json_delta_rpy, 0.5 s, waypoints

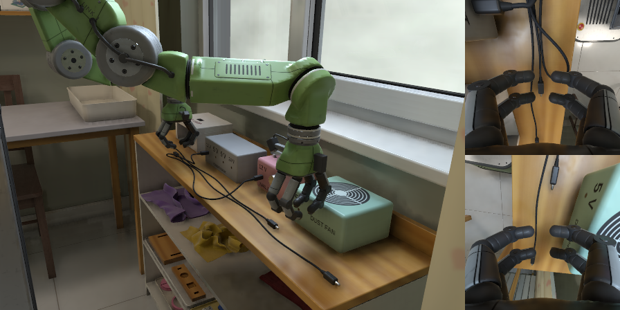R 423 -375 77, 0 1 -100, 98 17 0, 20, tips 18 -18 131, 18 18 131, -18 18 130, -18 -18 131. L 408 231 40, -1 0 -100, -100 5 1, 21, tips 18 18 131, 18 -18 130, -18 -18 131, -18 18 131. Base. Camera -24 -915 436, 46 83 -33, 88 -48 1

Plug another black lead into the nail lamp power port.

{"right": {"position": {"x": -12.7, "y": -91.2, "z": -50.4}, "rotation": {"roll": -0.7, "pitch": -0.3, "yaw": -9.5}, "grip": 0.15, "thumb": {"thumb_x": 0.0, "thumb_y": 0.9, "thumb_z": -0.8}, "index": {"index_x": 0.0, "index_y": -0.1, "index_z": -0.5}, "middle": {"middle_x": 0.0, "middle_y": -0.2, "middle_z": 0.2}, "ring": {"ring_x": 0.0, "ring_y": 0.2, "ring_z": -0.1}}, "left": {"position": {"x": 4.1, "y": 5.1, "z": -17.5}, "rotation": {"roll": -0.2, "pitch": -0.4, "yaw": 3.0}, "thumb": {"thumb_x": 0.0, "thumb_y": 0.2, "thumb_z": 0.2}, "index": {"index_x": 0.0, "index_y": -0.1, "index_z": -0.1}, "middle": {"middle_x": 0.0, "middle_y": 0.4, "middle_z": 0.1}, "ring": {"ring_x": 0.0, "ring_y": -1.4, "ring_z": -0.3}}, "base": {"forward": 0.4, "left": 0.0, "turn_left": 0.0}}
